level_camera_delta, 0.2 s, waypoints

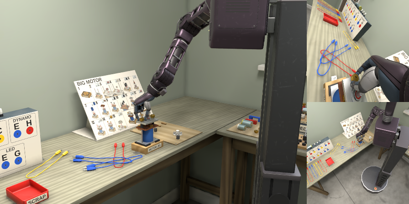R -51 451 1397, 0 100 1, -100 0 -1, 8, tips 12 24 104, 13 51 106, 6 38 52, -8 35 48, -18 35 43. Base. Camera 599, 0 26 97, 100 0 0

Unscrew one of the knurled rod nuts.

R499499498499438500492t502512497i502489496m500500500r500501499l501499500
